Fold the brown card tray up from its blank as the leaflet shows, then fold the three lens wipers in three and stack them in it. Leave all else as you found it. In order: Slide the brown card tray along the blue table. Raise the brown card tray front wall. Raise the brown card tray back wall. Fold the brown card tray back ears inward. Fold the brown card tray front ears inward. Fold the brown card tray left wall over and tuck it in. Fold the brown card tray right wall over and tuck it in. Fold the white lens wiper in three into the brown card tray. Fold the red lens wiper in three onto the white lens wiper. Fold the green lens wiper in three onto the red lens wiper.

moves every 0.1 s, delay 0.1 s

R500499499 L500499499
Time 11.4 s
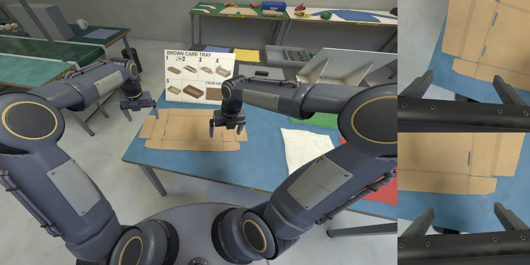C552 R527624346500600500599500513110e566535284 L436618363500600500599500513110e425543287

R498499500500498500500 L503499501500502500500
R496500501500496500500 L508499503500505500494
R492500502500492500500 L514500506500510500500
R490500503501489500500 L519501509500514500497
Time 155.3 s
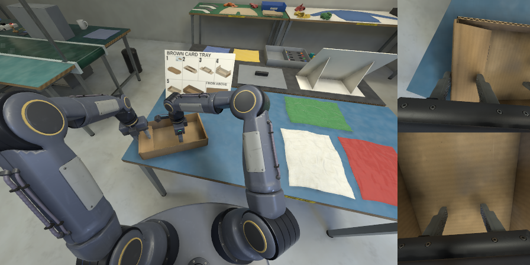C552 R473655366500600500473500596060e535566329 L430645354510599503596490527045e427542288

L498508499498500507500
L498509499498500507497
L497508498498500507500
L497507498498500507500
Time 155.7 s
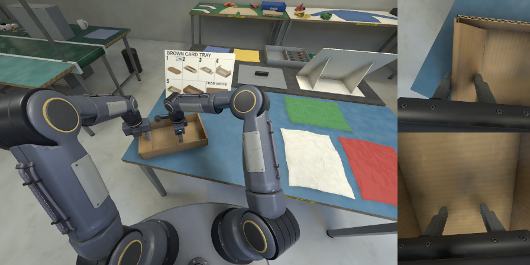C552 R473655366500600500473500596060e535566329 L429648354500600500596500527040e432543291

L496506498498500507500
L495504498499499506495
L496504498499500504500
L497503498499500503500
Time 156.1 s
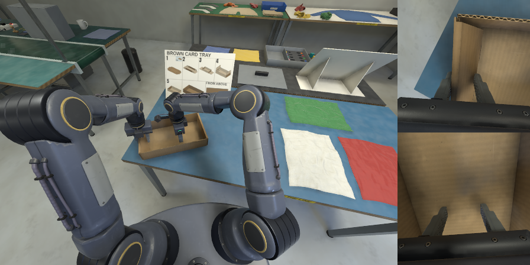C552 R473655366500600500473500596060e535566329 L428650354491600498596509527036e435544293

L498502498499500502497
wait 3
L499501499
hold
hold
R501508498 L499500499500500500490
L499499499500500500490
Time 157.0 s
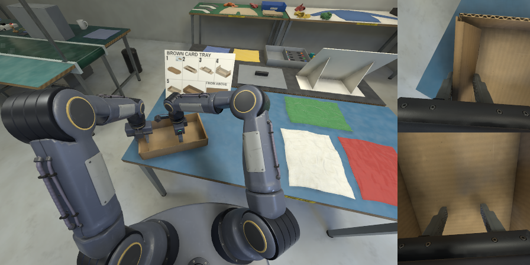C552 R473655366500600500473500596060e535566329 L427651353489599497596512527033e436544294

L499499499500500500490
hold
L498499499500500499500
R501507498 L499499499500500499490
L498499499501500499490
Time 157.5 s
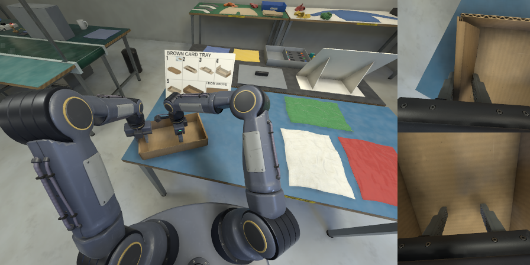C552 R473655366500600500473500596060e535566329 L427651353491600497596510527028e435544293

L499500499501500499490
L499500499501500498490
L499500499501499498490
L499500499501500498491
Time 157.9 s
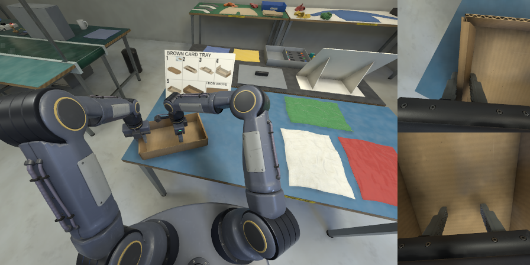C552 R473655366500600500473500596060e535566329 L427651353496600499596505527019e432544292

L499501499501500498492
L499501499501500498493
L500501499500500499494
L500501499500500499494
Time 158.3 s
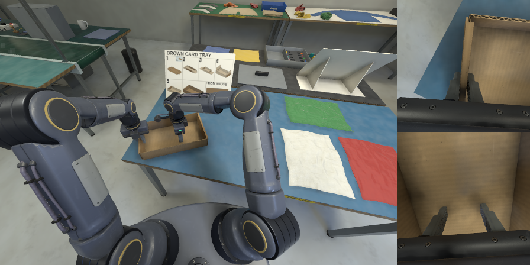C552 R473655366500600500473500596060e535566329 L426651353500600500596500527011e430544291

L500501499500500499495
L501501499500500500495
hold
hold
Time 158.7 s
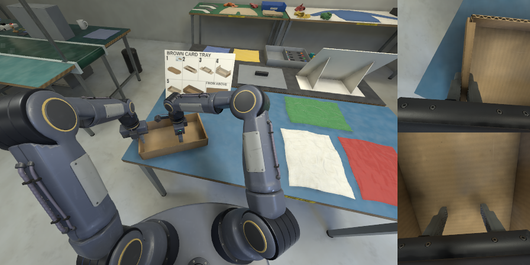C552 R473655366500600500473500596060e535566329 L426651353501600500596499527009e429544291

L501503500
L501504500
L501505500
R501508498 L501507500
L501508499
L501510499
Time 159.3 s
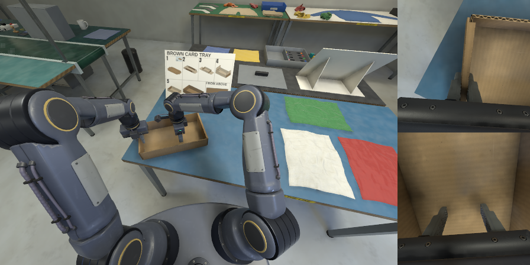C552 R473655366500600500473500596060e535567329 L426651353501600500596499527009e429544292

L501511499
L501512499
L501513499
L501513499500500499500
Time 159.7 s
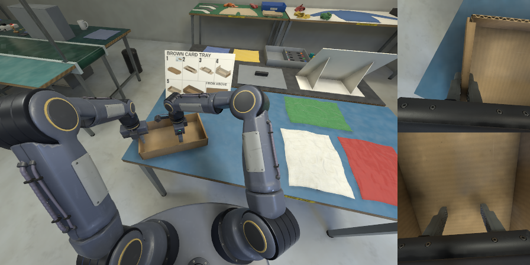C552 R473655367500600500473500596060e535567330 L425651353501600501596499527010e429544292

hold
hold
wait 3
R501496497 L501508499
R501483498 L501506499
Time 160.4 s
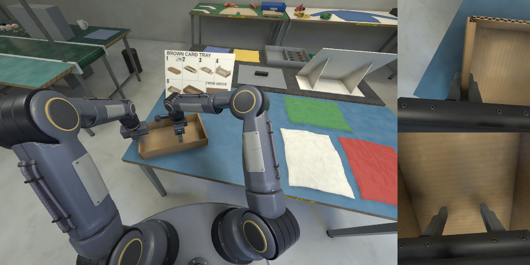C552 R473655367500600500473500596060e535567330 L425652354501600501596499527009e429544292

R500464499 L501504499
R500453499 L501502499
R500455499 L501501499
R501464499500500500497 L501500499
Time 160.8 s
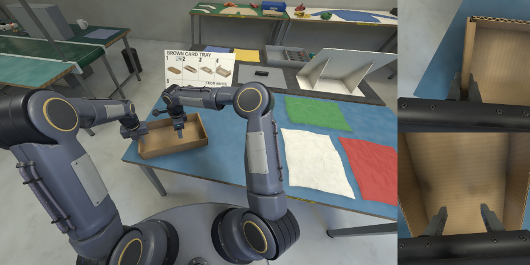C552 R473643366500600500473500596061e537562326 L426652353501600501596499527009e429544291

R506472499500501500500 L501499499
R514480499500503500500
R527485498500504500500
R538488497500504500496 L501499499
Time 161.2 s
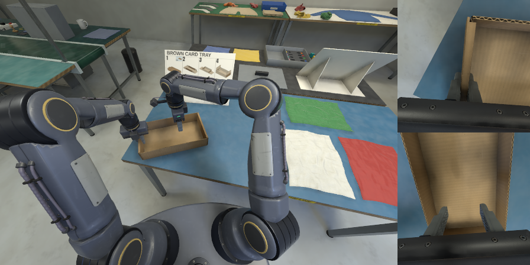C552 R476631365500600500475500597058e539557322 L426652353501600501596499527009e429544291

R548489497500504500500 L501494499500500501500
R552491496499504500497 L502490500
R556492495499505500500 L508489501500503501500
R556494494500504500500 L516492502500506500500
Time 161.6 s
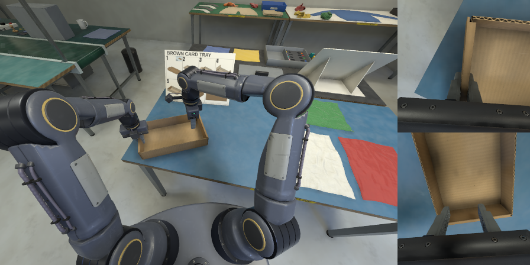C552 R493626365500600500481500598051e553551316 L426650353500600500596500527009e430543290

R551495494500503500500 L527494503500507500500
R547496494500502500500 L534496504500507499500
R545496493e525494480 L537498504500507499500
R543497492500501499497 L534499504500506499500
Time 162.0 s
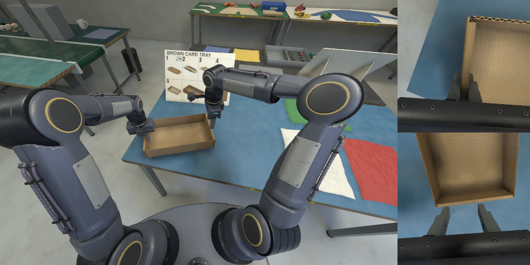C552 R515624363499600500485500599051e566545306 L436647354500600500598500518009e433543290

R543497491 L533499503501505499500
R543497490 L531499503501505499500
R543497489500500500496 L530500502500505500500
R542497489 L530499502500505500500
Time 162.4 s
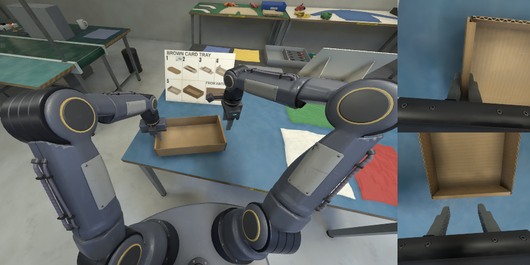C552 R533623360500600500486500599048e574542296 L449647356500600500599500510009e438543292

R543498488 L530500502500504499500
R543498487 L530499502500504499500e517503505
R543498486 L530500501500504499500
R541498486500500500497 L529500500500505500500
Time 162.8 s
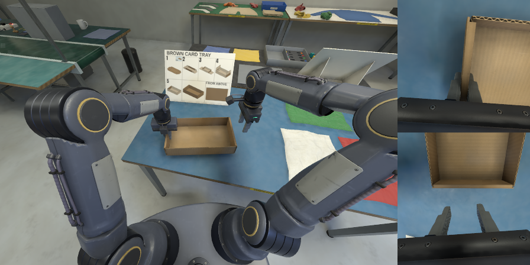C552 R551622355500600500486500599047e578540285 L462647358500600500600500504009e445544295

R537498487 L530500500501505499500
R531499489 L530500500501505499500
R524499491 L529500500500504499500
R517499492 L530500500500504500500
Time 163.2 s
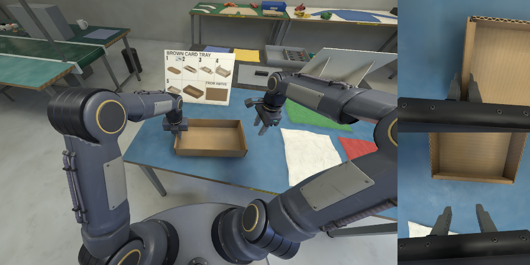C552 R566622350499600500486500599044e579538277 L474647358500600501600500497009e451546296

R509499495 L530499500500504499500
L530499499500505499500
L529500499500505499500
L529500499500505500500
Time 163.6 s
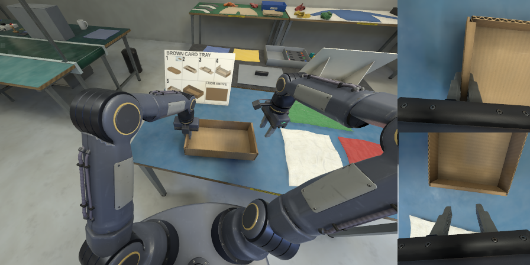C552 R571622349500600500486500599044e579537275 L486647358500600500600500491009e457548298

L529500499500504500500
L529500498500504499500
L529500498500504499500
L529500498500504499500
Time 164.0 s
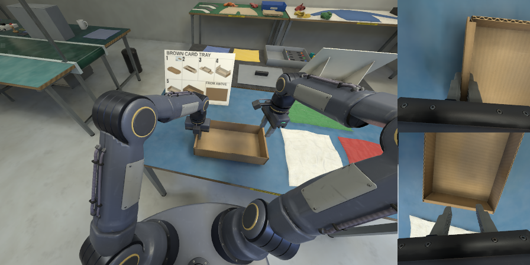C552 R571622349500600500486500599044e579537275 L499648358500600500599500484009e464550300

L530501497500503499500
L532502495500502499500
L527503495
L519505495
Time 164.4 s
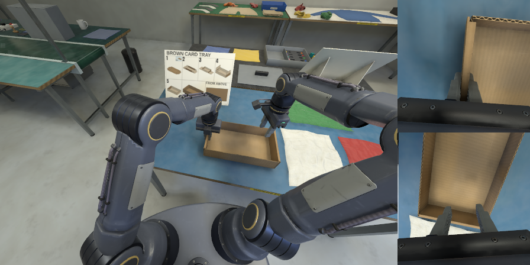C552 R571622349500600500486500599044e579537275 L511648357500600500598500480009e471554301

L509507497
L503507498
hold
L499501499
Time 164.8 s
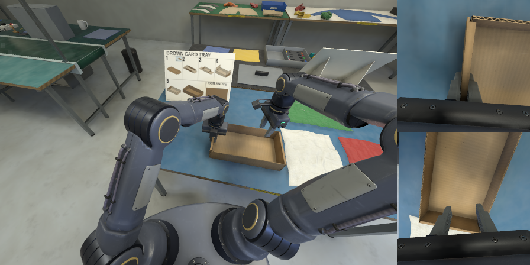C552 R570622349500600500486500599044e579537275 L517651356500600500598500480009e474556301

hold
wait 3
R498499499
hold
hold
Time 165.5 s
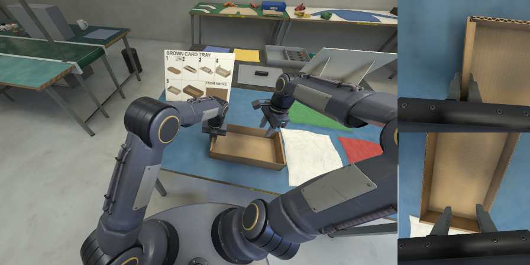C552 R570622349500600500486500599044e579537275 L517652356500600500598500480009e474556301

hold
L499500499500500501527
hold
hold
hold
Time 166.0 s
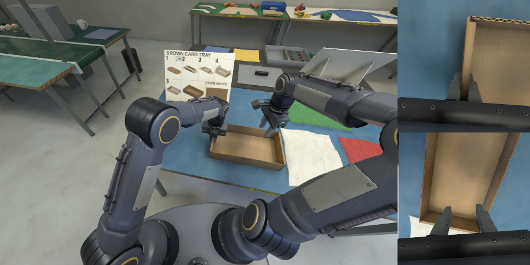C552 R570622349500600500486500599044e579537275 L517652357500600501598500480009e475556301

hold
R499499499
hold
hold
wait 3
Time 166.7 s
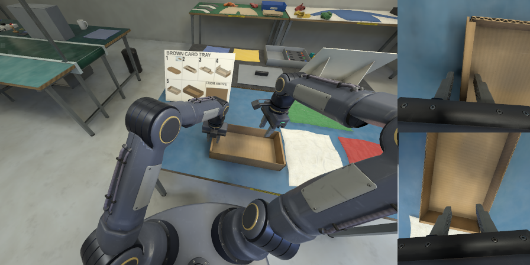C552 R570622349500600500486500599044e579537275 L517652356500600500598500480036e475556301

hold
hold
L499499499
L498499499
hold
L498500499
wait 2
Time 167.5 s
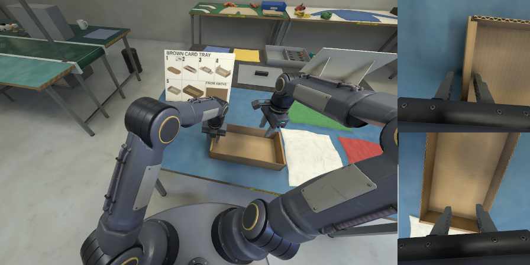C552 R570622349500600500486500599044e579537275 L516652356500600500598500480036e475556301

L499488499
L500476499500500499503
L500463499
L499459499500501500504
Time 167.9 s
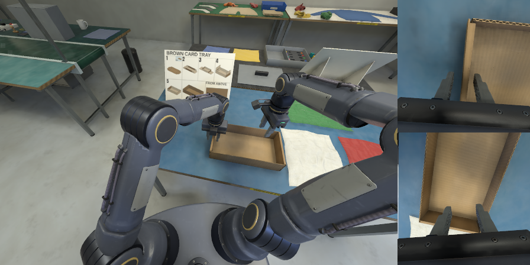C552 R570622349500600500486500599044e579537275 L516646356500600500598500480036e473554300

L498464499500503500500
L496476498500506500506
L487485496500510500500
L477490493500514501500
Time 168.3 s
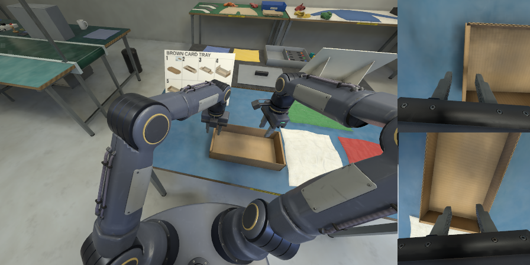C552 R570622349500600500486500599044e579537275 L515633356500600500597500474042e470550297

L466492491500515501500
L459493489500516500500
L454494488500516500500
L453496487500516500500
